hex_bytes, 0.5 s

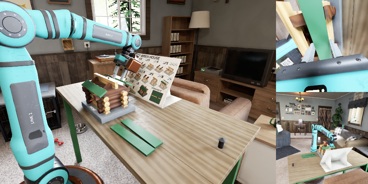R -121 237 827, -39 87 -31, 67 50 55, 44. Camera 405, -1 37 93, 100 2 0

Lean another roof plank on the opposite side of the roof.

7F67FA857800800800A4C
